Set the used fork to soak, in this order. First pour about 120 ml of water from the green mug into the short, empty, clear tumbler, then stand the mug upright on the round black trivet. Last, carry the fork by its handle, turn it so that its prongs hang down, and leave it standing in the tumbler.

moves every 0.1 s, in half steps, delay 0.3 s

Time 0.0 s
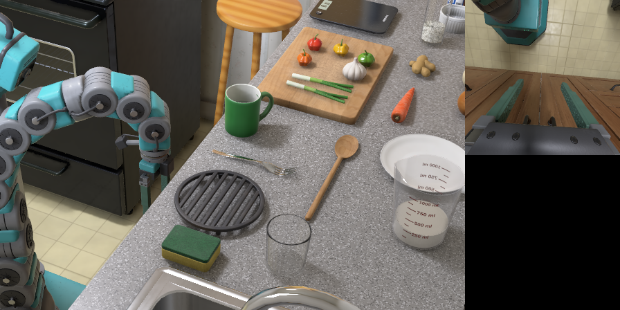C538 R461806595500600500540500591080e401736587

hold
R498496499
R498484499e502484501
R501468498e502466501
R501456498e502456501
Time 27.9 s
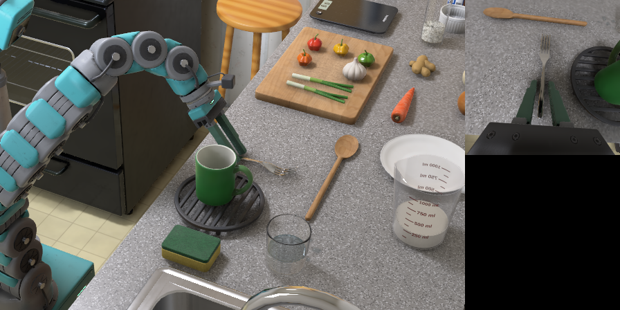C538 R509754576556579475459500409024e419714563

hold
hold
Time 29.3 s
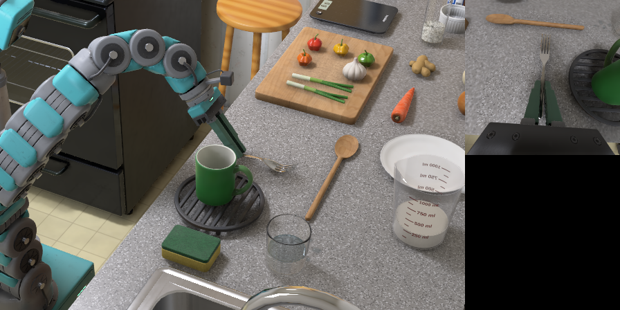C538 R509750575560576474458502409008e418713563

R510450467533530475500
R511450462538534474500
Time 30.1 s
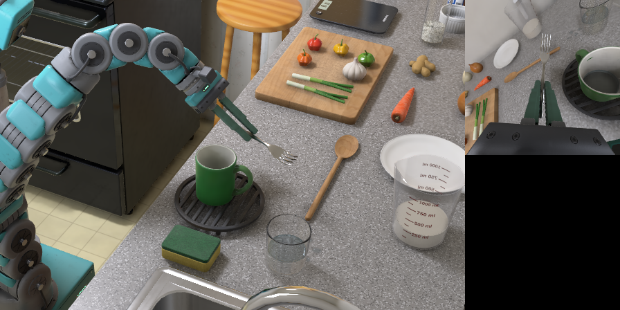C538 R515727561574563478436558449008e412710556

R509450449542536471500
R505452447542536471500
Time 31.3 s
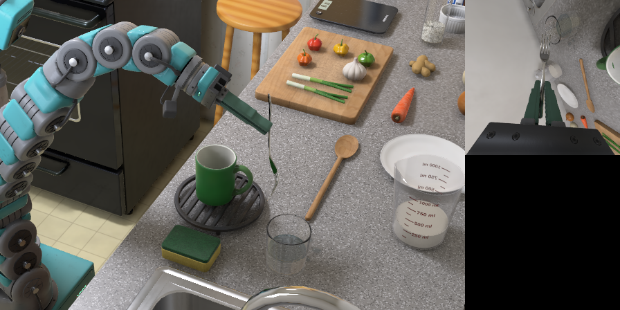C538 R519700528583542463491575565008e413708553

R499482446544534472500
R498490448544534472500
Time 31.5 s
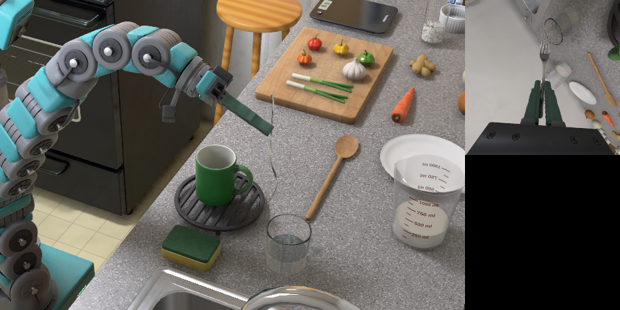C538 R520698521582540460507563577008e414708554

R496494447544534472500
R497498450543532474500
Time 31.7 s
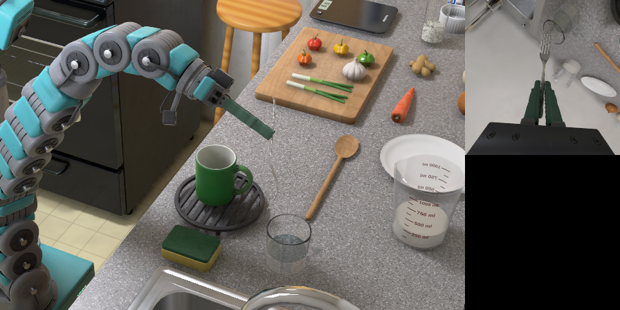C538 R520696517582539457519551584008e416708555

R498504455539530477500e550514525
R496506459537528480500e552514519
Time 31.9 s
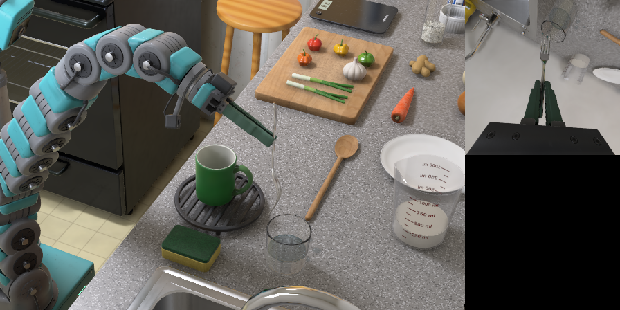C538 R520695510579539453538529588008e421709556

R499508462534524481500e554516511
R499506467532522481500e543514497
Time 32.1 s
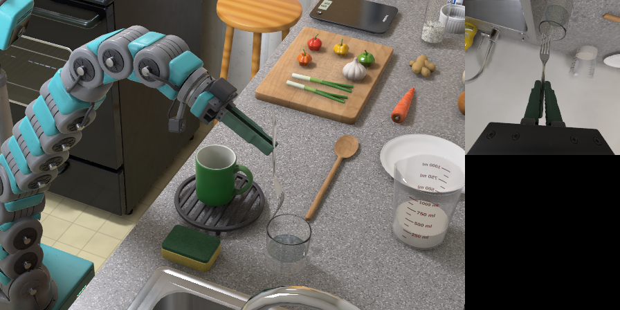C538 R520696505578539450549511586008e426710559

R498506476521516487500
R498504483514510492500
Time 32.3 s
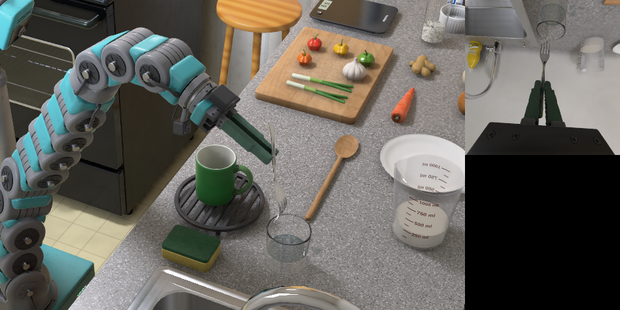C538 R519697502576540449556500583008e429711560

R497500494
hold
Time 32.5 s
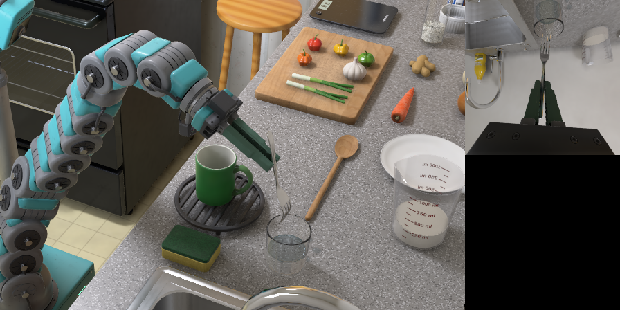C538 R520698498574541447562486577008e435713559

hold
hold
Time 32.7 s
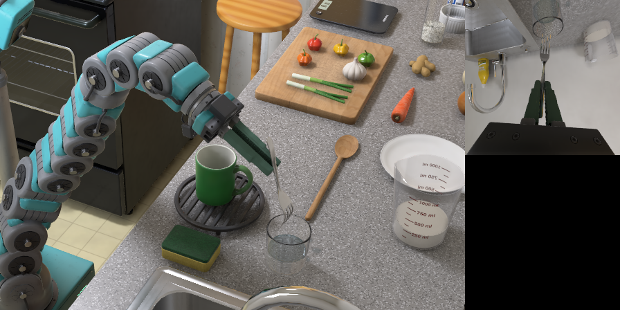C538 R520698497574542447564483575008e435713559

hold
hold
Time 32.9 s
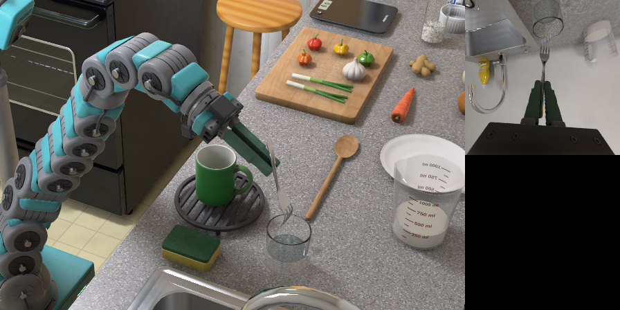C538 R520698497574542447564482575008e435713559

R496496500
hold
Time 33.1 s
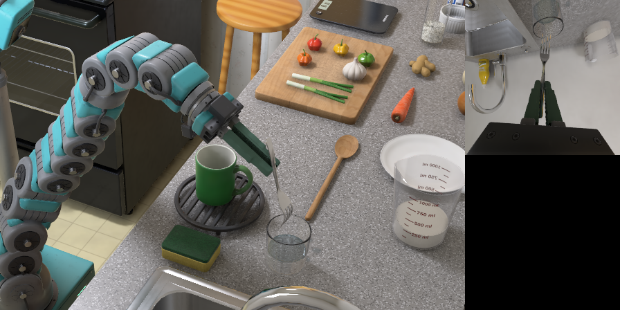C538 R520698497574542447564483575008e435713559

hold
R497500498503500499500
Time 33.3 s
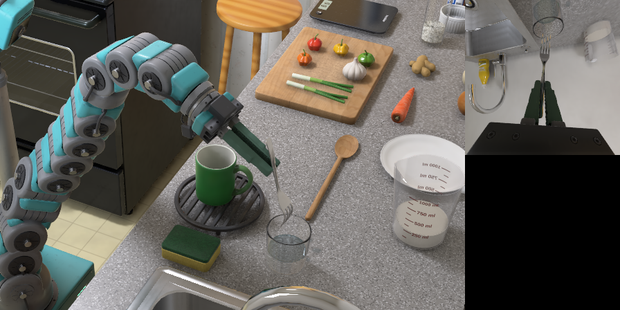C538 R520698497574542447563483575008e435713559

R498506496504500500500e513506498
R499514495507498500500e520512498
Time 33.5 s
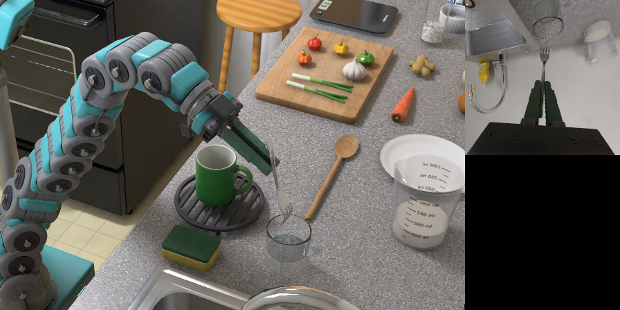C538 R520698497574542447563483575008e435713559

R502528492512498500500e519514491
R505542487517498503500e509510477
